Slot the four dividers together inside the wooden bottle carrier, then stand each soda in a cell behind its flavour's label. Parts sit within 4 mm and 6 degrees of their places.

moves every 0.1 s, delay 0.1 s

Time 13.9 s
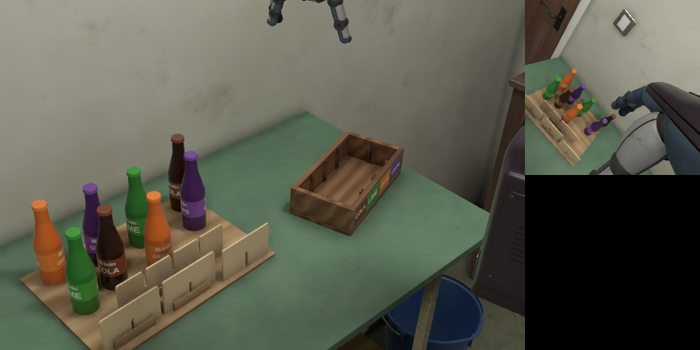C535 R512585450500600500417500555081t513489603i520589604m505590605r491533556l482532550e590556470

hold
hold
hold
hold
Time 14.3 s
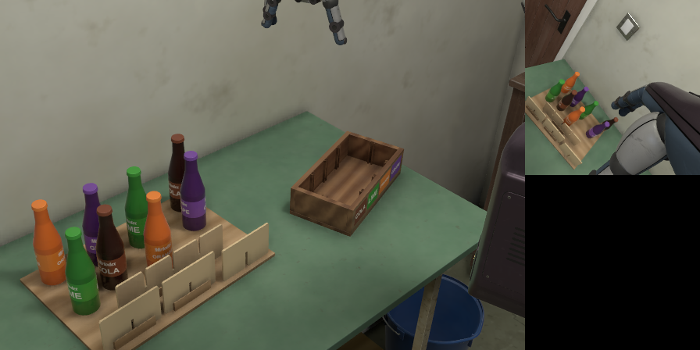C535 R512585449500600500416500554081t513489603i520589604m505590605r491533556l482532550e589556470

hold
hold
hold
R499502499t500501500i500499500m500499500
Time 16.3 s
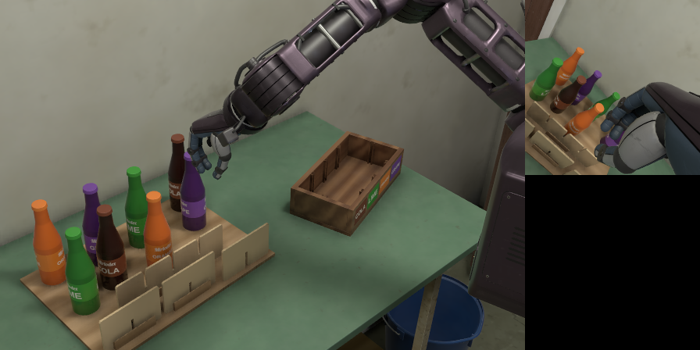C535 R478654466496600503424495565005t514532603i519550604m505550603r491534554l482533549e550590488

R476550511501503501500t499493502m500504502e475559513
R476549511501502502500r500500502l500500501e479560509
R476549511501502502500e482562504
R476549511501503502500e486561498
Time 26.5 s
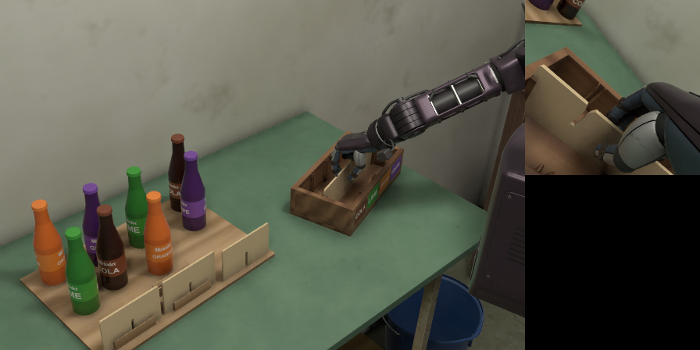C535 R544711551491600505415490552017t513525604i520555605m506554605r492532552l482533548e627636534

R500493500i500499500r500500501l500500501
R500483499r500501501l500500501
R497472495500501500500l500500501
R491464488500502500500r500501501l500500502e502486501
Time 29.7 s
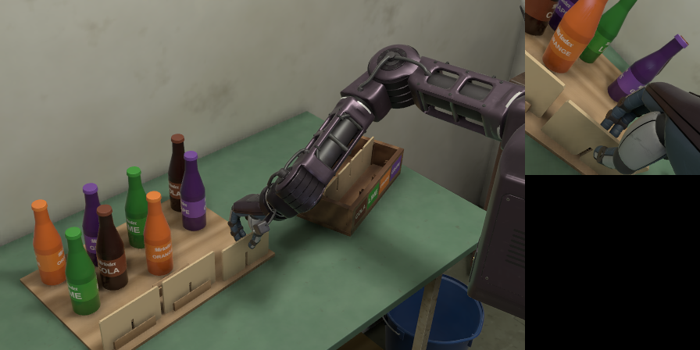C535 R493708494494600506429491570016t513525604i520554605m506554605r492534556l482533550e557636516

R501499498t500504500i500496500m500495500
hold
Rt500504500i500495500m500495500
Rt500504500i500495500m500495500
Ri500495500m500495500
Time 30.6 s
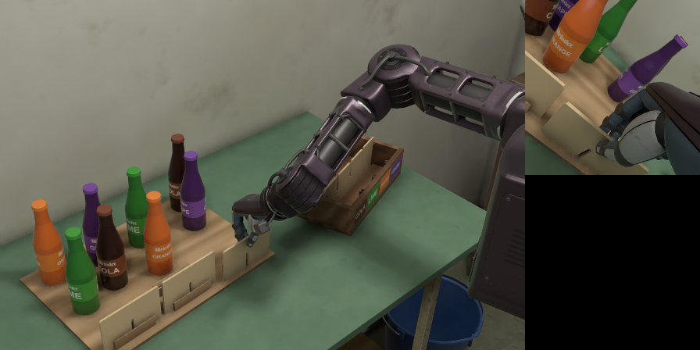C535 R493708494494600506429491570001t513531605i521544606m506544606r492534556l482533550e557636516

R500500499t505536477i495483490m498483488
Rt507538473i495480488m499481486r500500497
Rt507537475m500481487l500500498
Rt506536475r500500498
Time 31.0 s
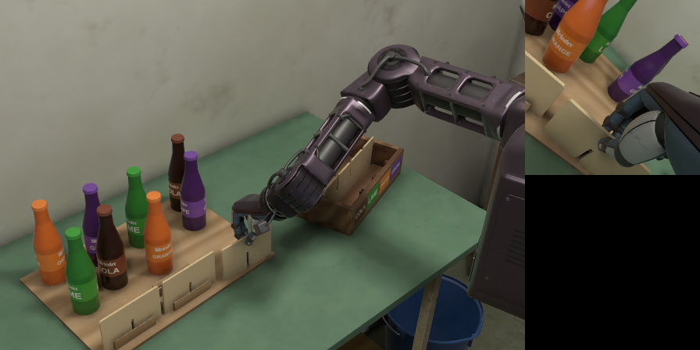C535 R493708494494600506429491570000t513534603i519545605m505543605r492534553l483533548e557636516

Ri495479488r500500498l500500498
Rr500500498l501500498
hold
Rr500498498
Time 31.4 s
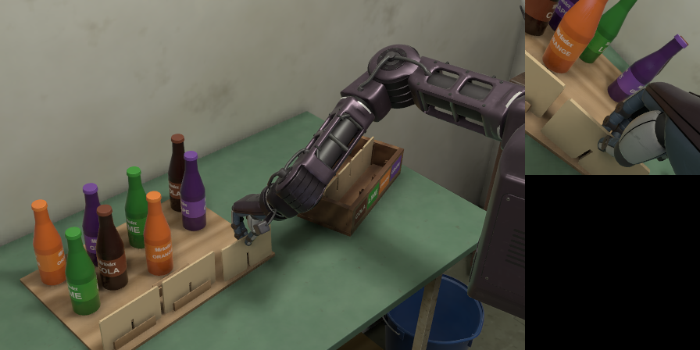C535 R493708494494600506429491570000t513534603i520544605m505544605r492533551l483533546e557636516

hold
hold
hold
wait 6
R500487499e498484499
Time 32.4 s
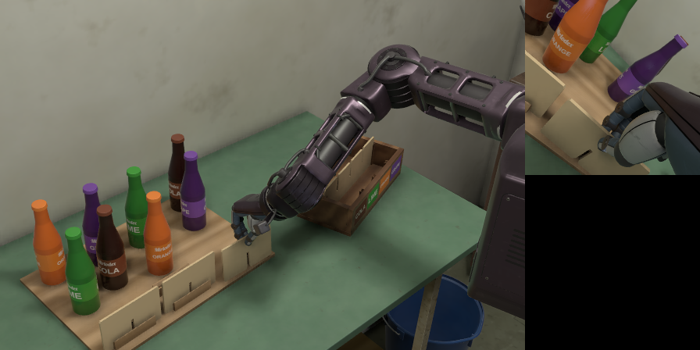C535 R493708494494600506429491570000t513534603i520544605m505544605r492532550l483533545e557636516

R500473499500499500500
R501459499500493500500e507465505
R502452499500485500500e517462511
R503449500500481500500
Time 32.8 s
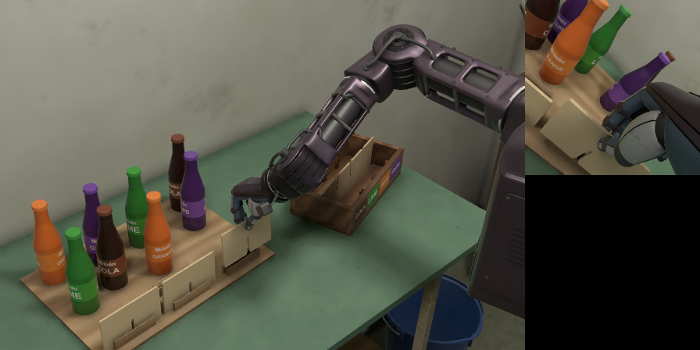C535 R493694494493600505423491563000t513534603i520544605m505544605r492532550l483533545e561623519

R504452502500480500500
R504453503500479500500
R506456504500479500500
R508458507500480500500
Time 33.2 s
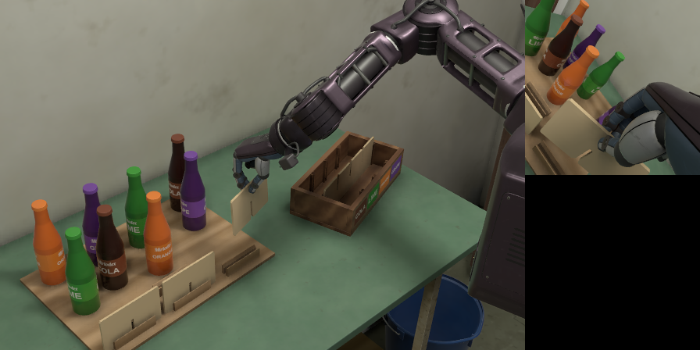C535 R495675496492600503408491538000t513534603i520544605m505544605r492532550l483533545e572611524

R511462509500480500500
R515467514500479500500
R519473519500479500500
R522483523501479500500
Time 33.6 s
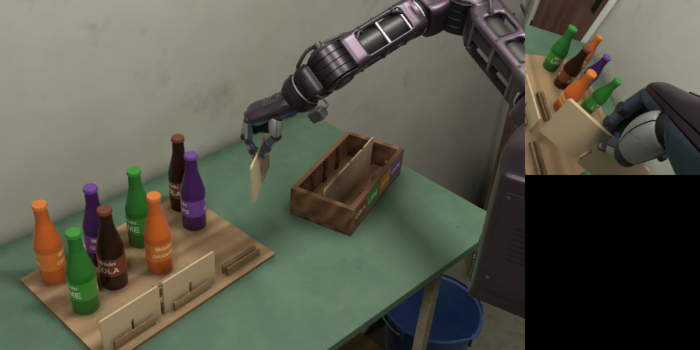C535 R501661502491600501401491510000t513534603i520544605m505544605r492532550l483533545e587606529

R525492526501479500500
R527498527500479500500
R527500527500480500500
R527501527501479499500
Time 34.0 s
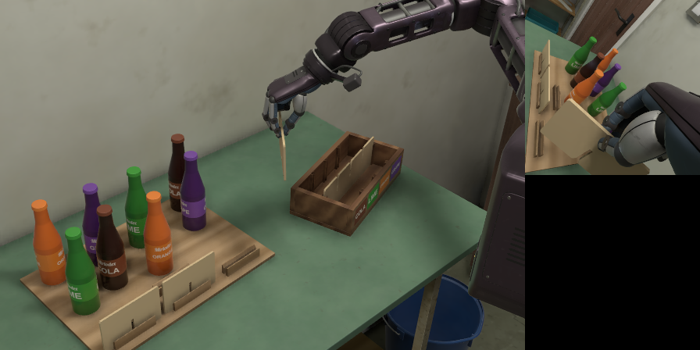C535 R511659513491600498402490482000t513534603i520544605m505544605r492532550l483533545e602612534

R527502527501479499500
R527505527500478500500
R527510526500479500500
R526515525501479500500e510514502
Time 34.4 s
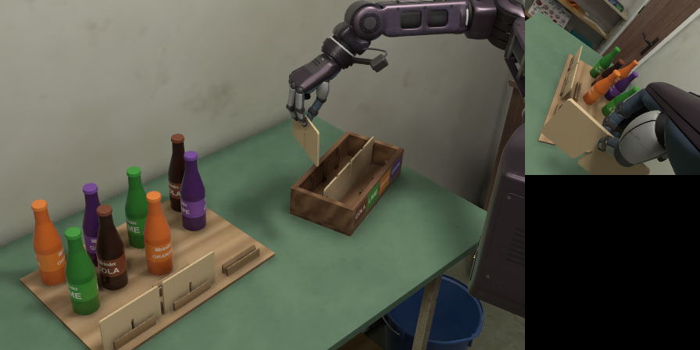C535 R522661524492600496412491454000t513534603i520544605m505544605r492532550l483533545e611620536

R524520524501479500500e507512501
R523525524501479500500
R523529524500479500500
R522533522500479500500
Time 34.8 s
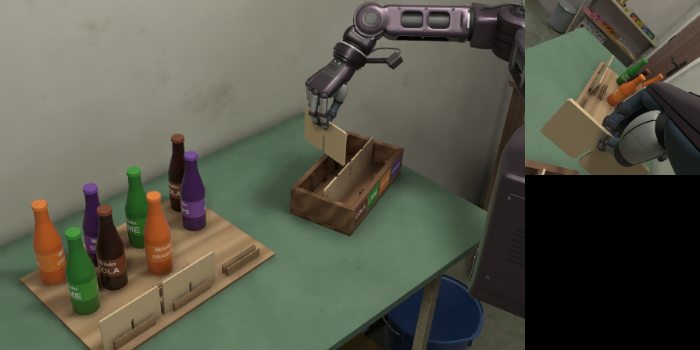C535 R532671535493600493428491431000t513534603i520544605m505544605r492532550l483533545e613626536

R520535520501480500500e489512501
R516531516501484499500e489508500
R511523512501488500500
R507514506
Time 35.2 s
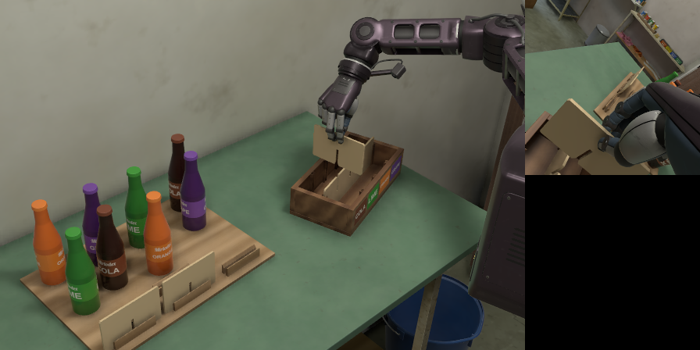C535 R539684542495600492446491416000t513534603i520544605m505544605r492532550l483533545e609630537

R503504501501498500500
hold
hold
hold
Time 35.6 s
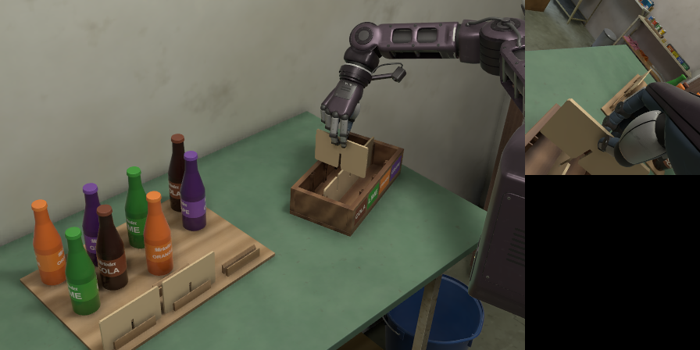C535 R540685543495600493448491415000t513534603i520544605m505544605r492532550l483533545e608631537

R499502500497497501500
R500505500494494502500
R500510500
R500514500
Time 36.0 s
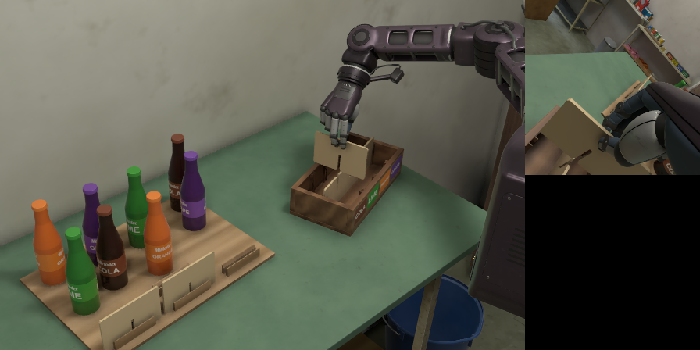C535 R540688543494599487453485413000t513534603i520544605m505544605r492532550l483533545e605633536

R500516499
R500516499500500500500
R500519499
R500524499
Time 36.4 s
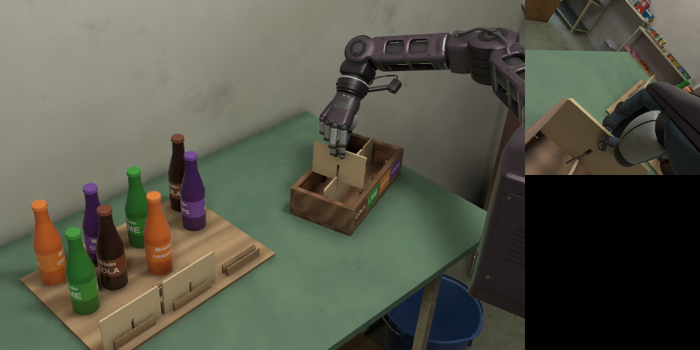C535 R539693543493599487453485413000t513535603i520544605m505544605r492532550l483533545e604636536

R501527499
R501524500
R500516500
R500509499
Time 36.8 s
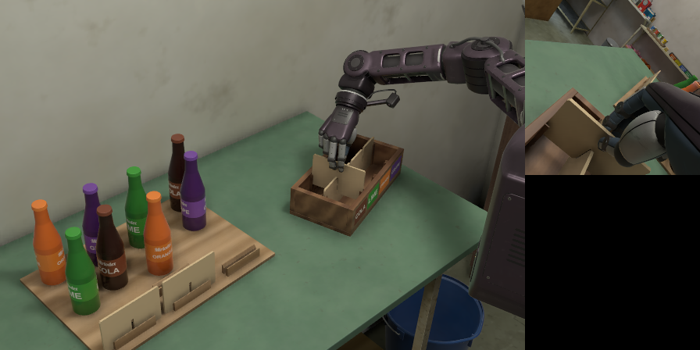C535 R539701543493599487453485413000t513535603i520544605m505544605r492532550l483533545e602640536

hold
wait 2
Rt502520490i497489495m499490494
Rt501500500i500499500m500499500
Rt500498500i500502500m500502500
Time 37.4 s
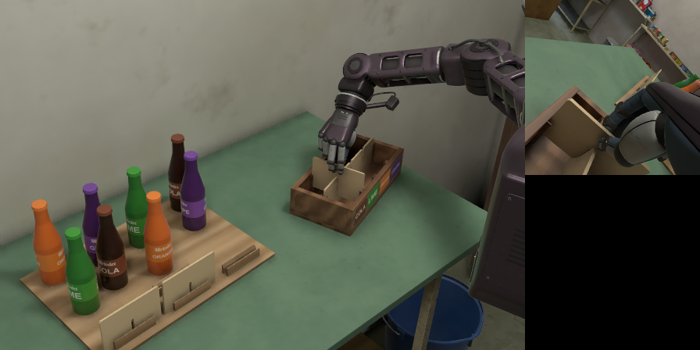C535 R539702543493599487453485413000t513534603i520545605m504544605r492532550l483533545e602640536

Rt500496500i500504500m501504500
Rt500494500i500507500m500508500r500500501l500500501
Rt499493501i500507500m500508500l500500503
Rt500496501i500504500m500505500r500501504
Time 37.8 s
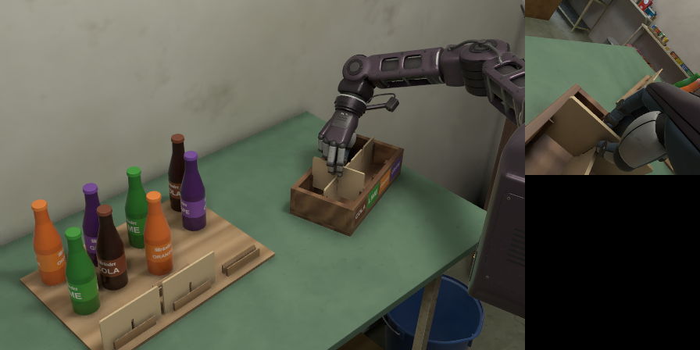C535 R540703543494599487453485413011t513528604i520551605m505551605r492532550l483533546e602641536

Rm500501500
Rl500500502
hold
R500495499r499501501
R500488499501500500500l500500501e503492501
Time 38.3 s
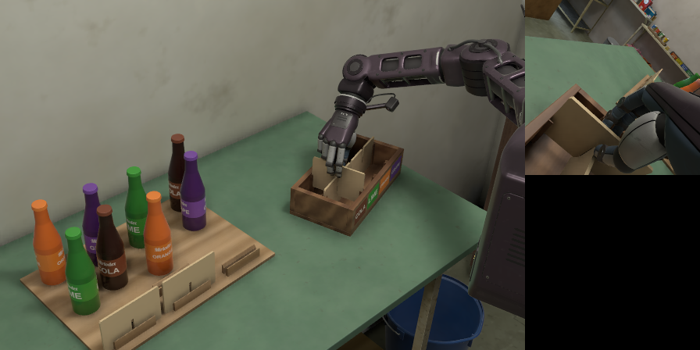C535 R539702543494599487453485413014t513526604i520553605m505553605r492533554l482533549e602640536

R500482497502500500500e505487502
R499481495r500501501
R498488493501500500500
R496499491501500500500
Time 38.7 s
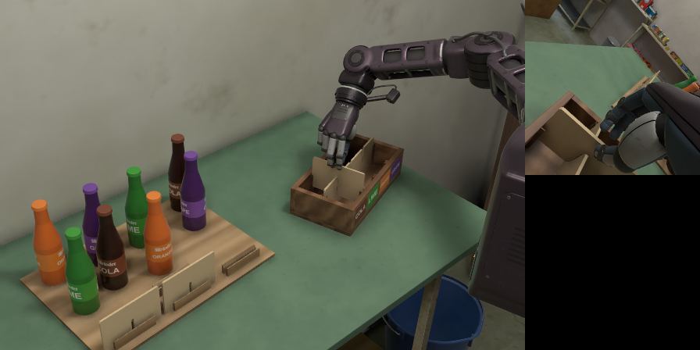C535 R539696542494599489453487413014t513526604i520553605m505553605r492533555l482533550e604636536

R496509492
R498516495
R500519498t499499500
R500522498
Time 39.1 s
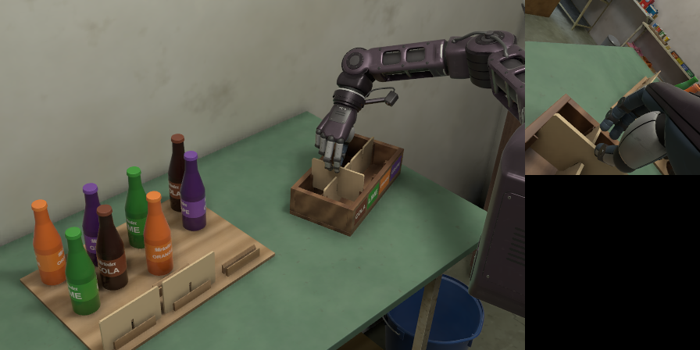C535 R538699540493599490453488413013t513527604i520553605m505553605r492534555l482533550e603638536

R499518498t500498501
R499512499
hold
R500504498t500499501
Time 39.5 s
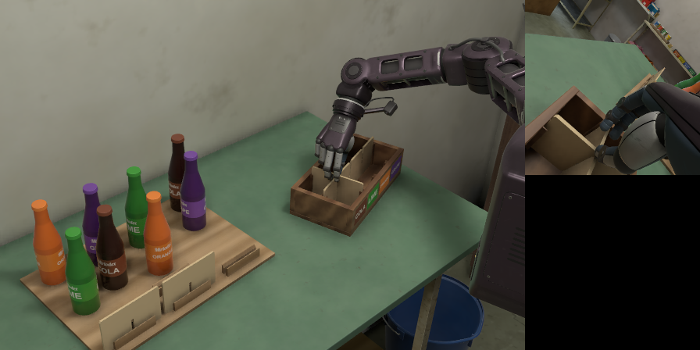C535 R538703540494599490453488413014t513526604i520553605m505553605r492534555l482533550e602640536

hold
hold
R500493499500501499500t500498501i500501500m500501500
R498483497500503499500
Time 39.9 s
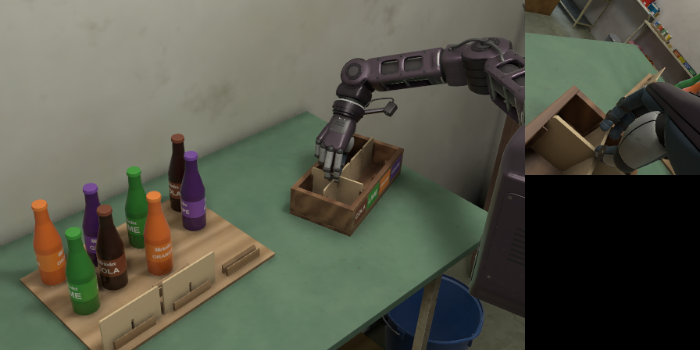C535 R538703540494599490453488413014t512526605i520553605m505553605r492534555l482533550e603639536

R489479488501509500500t500499500e510487502
R480484477502515500500e508488502
R474491472502518500500t500501499e505491501
R473497471502519501500e500492501
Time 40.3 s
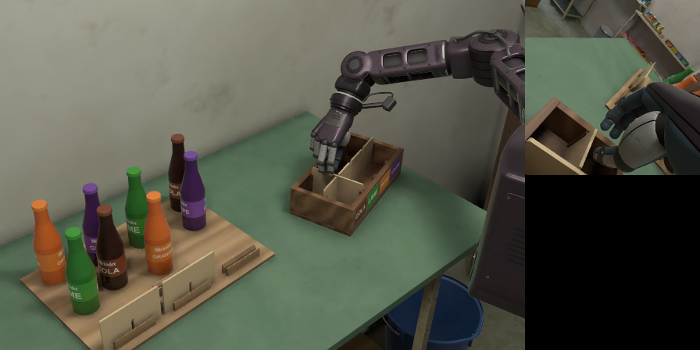C535 R532697535494600493440490421017t512524605i520554605m505553605r492534555l482533550e606635536

R474500472502520501500
R475500473503520500500
R476499474503520500500
R476499475502519500500
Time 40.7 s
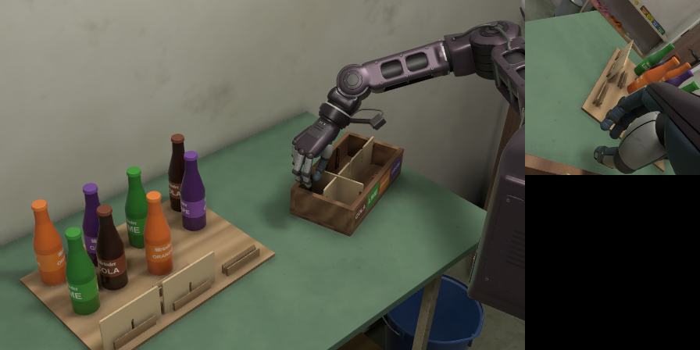C535 R522697524492600499421493440016t512525604i520554605m505553605r492534555l482533550e603630536

R477499476502519501500
R478499477502519500500e473476494
R480499478502518500500e476483494
R481500478501516500500e481499496
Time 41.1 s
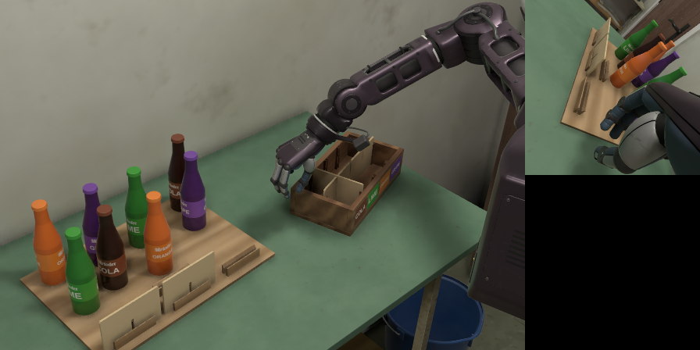C535 R513696515493600504408495462016t512525604i520554605m505553605r492534555l482533550e593621534

R481500478502517501500e483512497
R479500479502519501500e483518497
R477499479503520501500e477518494
R476498477503520501500
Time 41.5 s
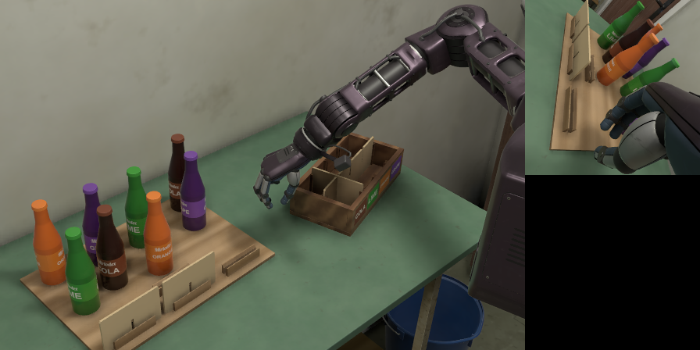C535 R505697507494599508401495485016t512525604i520554605m505553605r492534555l482533550e584627532

R476498476503521501500
R476499475502521500500
R477500476502520500500
R477500476502519500500e459503475
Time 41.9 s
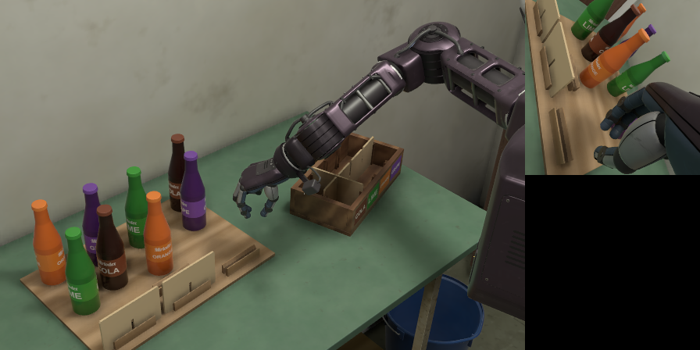C535 R495697498497599513401495514016t512525604i520554605m505553605r492534555l482533550e570632526

R476500475503519500500e458498471
R476500474503520500500e459498466
R475500473503520500500e460497462
R474500473503519500500
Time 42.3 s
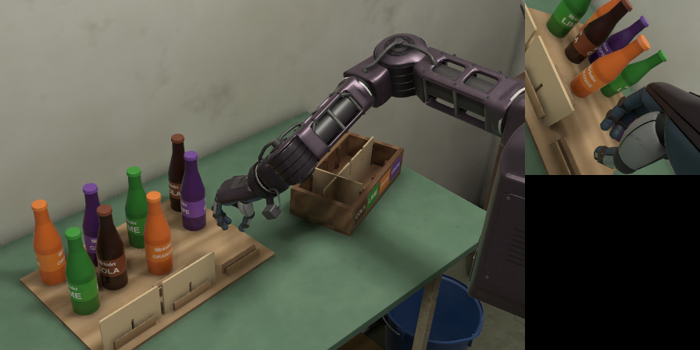C535 R485697488501599516409494540016t512525604i520554605m505553605r492534555l482533550e553631512

R473499473503519500500
R473500472503519500500
R475499473502517501500e470495448
R480499477502513501500
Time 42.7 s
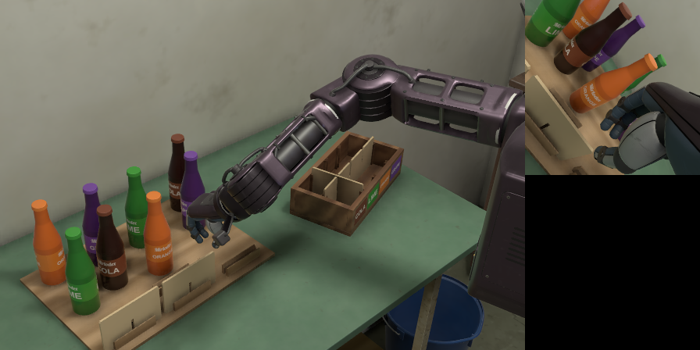C535 R474697477506598519423493563016t512525604i520554605m505553605r492534555l482533550e539633492

R486498486502508501500
R494500493501504500500
hold
hold
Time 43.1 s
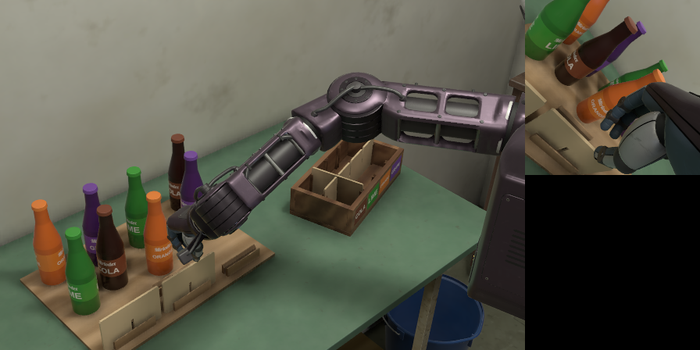C535 R469697472508598520430491571016t512525604i520554605m505553605r492534555l482533550e536633484

hold
R501499499
R500502500
R499508501
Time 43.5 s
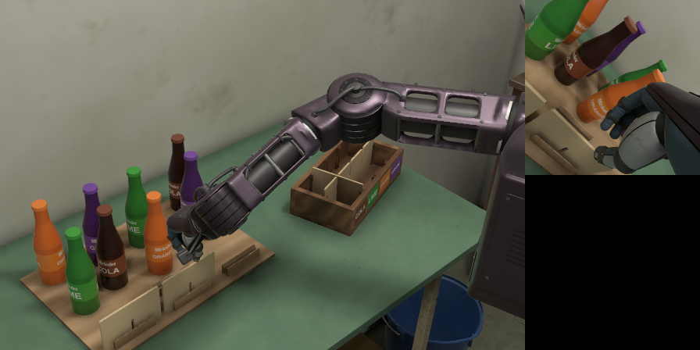C535 R469697473508598520430491570016t512525604i520554605m505553605r492534555l482533550e536633484

R498516502e502517500
R498522502e502526499
R499524502e503527499
R500520501e503520498
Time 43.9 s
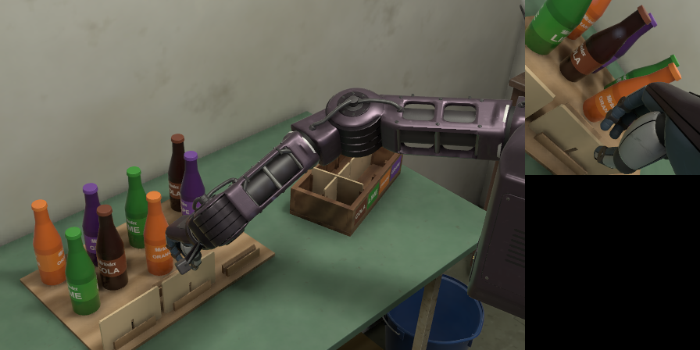C535 R468705474508598520430491570016t512525604i520554605m505553605r492534555l482533550e537642483

R501513499
hold
R501501499
hold
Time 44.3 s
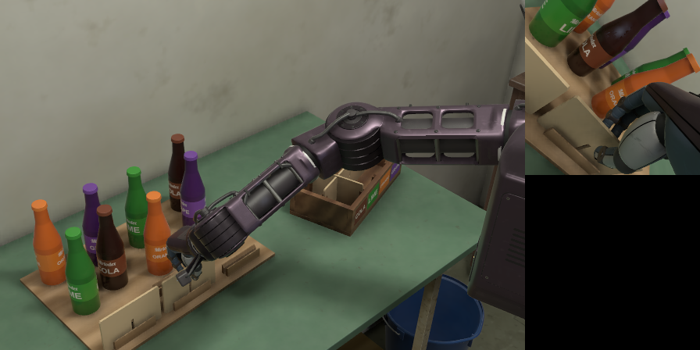C535 R468709474508598520430491570016t512525604i520554605m505553605r492534555l482533550e537645482

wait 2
Rt500505500i500496500m500496500
Rm500495500
Rt500505500i500495500
Rt500505500i500495500m500495500
Rt500504500i500495500m500495500
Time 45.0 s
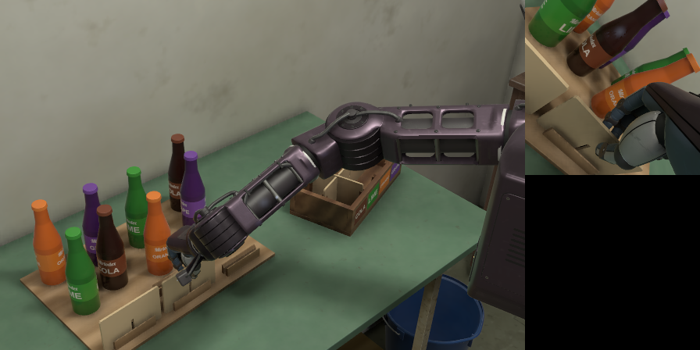C535 R468709474508598520430491570007t512530604i520549605m505549605r492534555l482533550e537645483

Rt500504500i500495500m500495500
Rt500502500i499495500m500499500
Rt502515494i498494497m500494496r500500499l500500499
Rt504530484i496487493m499487492r500500498l500500498
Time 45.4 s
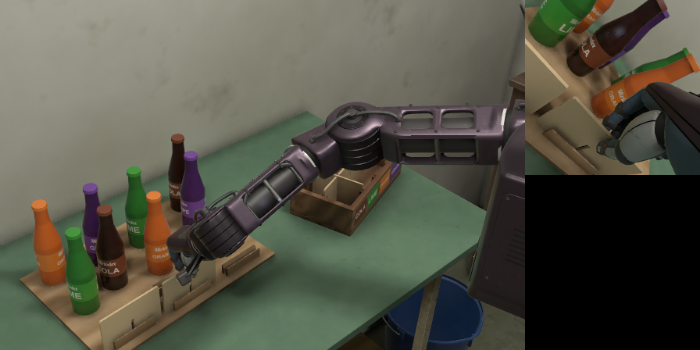C535 R468708474507598520430491570001t512532605i520545606m505546606r492534555l482533550e537645483

Rt507541471i495481488m498481486
Rt507538473m498481487r500500498l501500498
Ri496479489m499480487r500500498l501501498
Ri495479488m498480487r500498496
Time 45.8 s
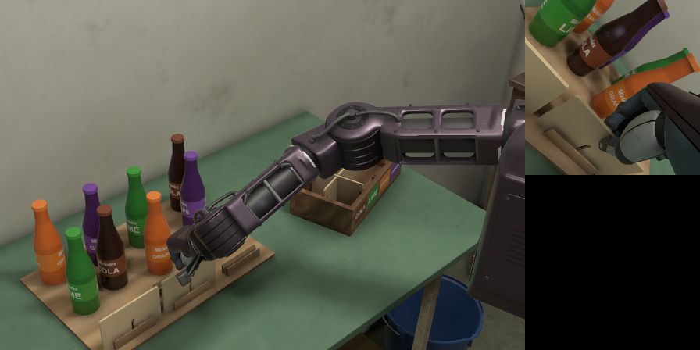C535 R468709474508598520430491570000t513535604i520545605m505545605r492534553l482533548e537645483

hold
hold
hold
hold
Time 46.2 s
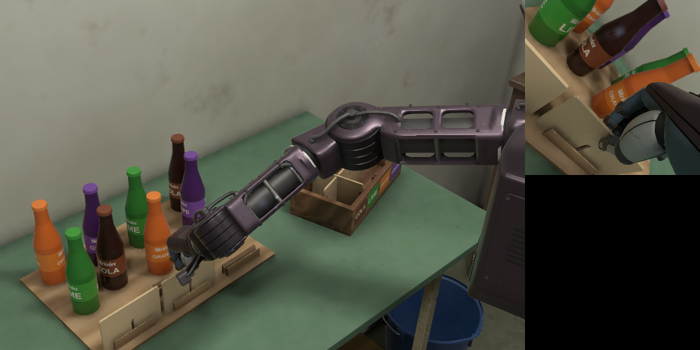C535 R468709474508598520430491570000t513535604i520545605m506545605r492532550l482534546e537645483

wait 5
R501488499
R501475499500499500500e500479507
R502460501500494500500e502467516
R504451502499488500500e506462525
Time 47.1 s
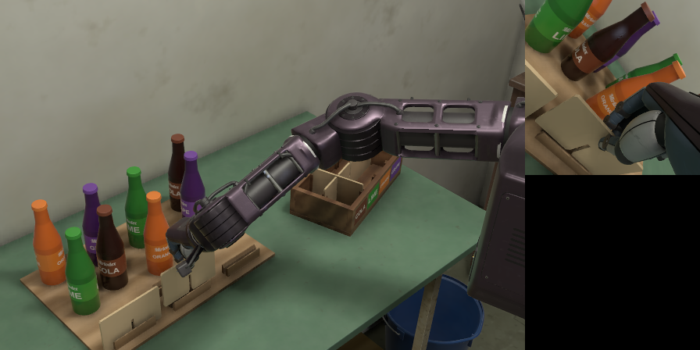C535 R469700474507598520427491568000t513535604i520545605m506545605r492532550l482534546e537638486

R508447507500483500500e513457532
R514449513500481500500e520447534
R522461521500481500500e528448537
R529474527500481500500e535464542
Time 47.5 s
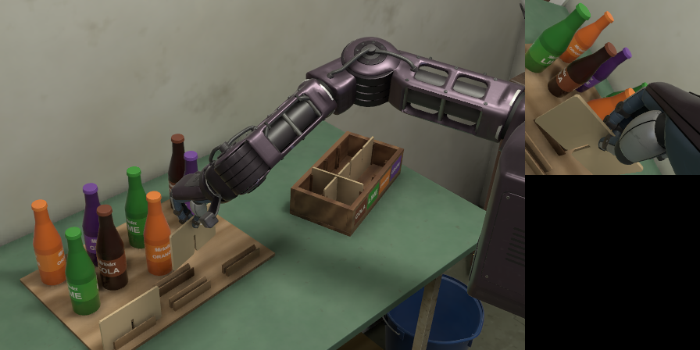C535 R475679480500598522411490545000t513536603i520545605m506545605r492532550l482534546e544618499

R533486532500481499500e542480547
R534495534500481499500e545497548
R533499534500481499500e548503545
R532500532500480500500e550502539
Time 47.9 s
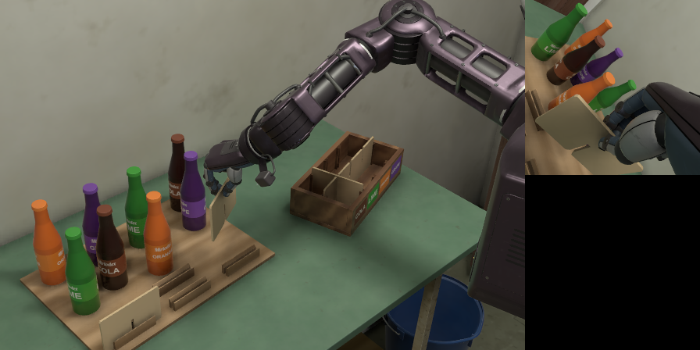C535 R487677493496598521403491522000t513536603i520545605m506545605r492532550l482534546e562614518

R532500531500480500500e551500533
R532499530500481500500e551499527
R532500531500481499500e550499522
R531500531500481499500e549498517
